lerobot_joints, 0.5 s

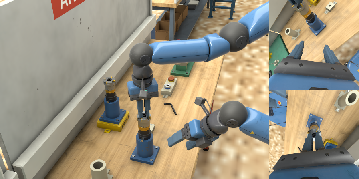R joints -24 59 36 0 -95 95, 676 46 199, 0 0 -100, 95 32 0, 13. L joints -4 -2 116 12 -74 115, 546 139 151, 63 -24 -74, -76 -41 -51, 68. Torso joints 770. Camera 563 915 849, 13 -83 -53, -99 -13 -5
{"right_j1.pos": -23.7, "right_j2.pos": 59.2, "right_j3.pos": 36.1, "right_j4.pos": 0.0, "right_j5.pos": -95.3, "right_j6.pos": 95.0, "right_grip.pos": 14, "left_j1.pos": -4.0, "left_j2.pos": -2.3, "left_j3.pos": 116.5, "left_j4.pos": 11.7, "left_j5.pos": -73.7, "left_j6.pos": 114.8, "left_grip.pos": 72, "t1.pos": 770.1}

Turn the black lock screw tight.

{"right_j1.pos": -23.7, "right_j2.pos": 59.4, "right_j3.pos": 35.6, "right_j4.pos": 0.0, "right_j5.pos": -95.0, "right_j6.pos": 149.8, "right_grip.pos": 1, "left_j1.pos": -4.0, "left_j2.pos": -2.3, "left_j3.pos": 116.4, "left_j4.pos": 11.8, "left_j5.pos": -73.7, "left_j6.pos": 114.8, "left_grip.pos": 72, "t1.pos": 770.0}
